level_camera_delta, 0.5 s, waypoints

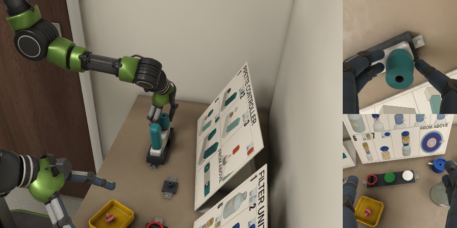R -148 583 440, 74 65 -19, -25 0 -97, 126, tips 0 -75 146, 12 74 147, -12 74 147. L -20 757 949, -1 100 -1, 66 1 75, 46, tips 0 32 145, 12 -31 146, -12 -31 146. Base. Camera 828, 1 60 80, 100 -1 0

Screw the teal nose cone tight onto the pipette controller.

R500500500i500500500m500500500 L501499501501356500501i500501500m500499500
